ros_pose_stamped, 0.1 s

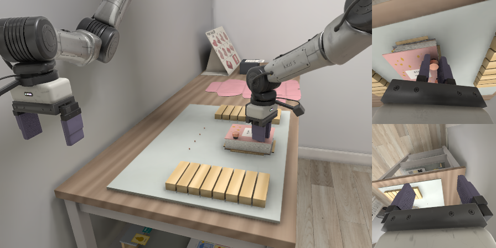R 581 -222 1005, 0 0 -100, 0 -100 0, 94. L 159 127 841, 0 0 -100, 93 -37 0, 20. Base. Camera 949 199 1224, -85 -34 -40, -34 94 -6
right_pose: {position: {x: 0.5808, y: -0.2219, z: 1.0054}, orientation: {x: 1.000, y: 0.000, z: 0.000, w: 0.000}}
right_gripper: {position: 0.0940}
left_pose: {position: {x: 0.1591, y: 0.1272, z: 0.8410}, orientation: {x: -0.828, y: -0.561, z: -0.002, w: 0.000}}
left_gripper: {position: 0.0198}
base: {forward: 0.0000, left: 0.0000, turn_left: 0.000}

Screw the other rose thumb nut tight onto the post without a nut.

right_pose: {position: {x: 0.5799, y: -0.2222, z: 1.0053}, orientation: {x: 1.000, y: 0.000, z: 0.000, w: 0.000}}
left_pose: {position: {x: 0.1579, y: 0.1253, z: 0.8390}, orientation: {x: -0.880, y: -0.475, z: -0.002, w: 0.000}}
left_gripper: {position: 0.0298}
base: {forward: -0.0002, left: 0.0000, turn_left: 0.000}
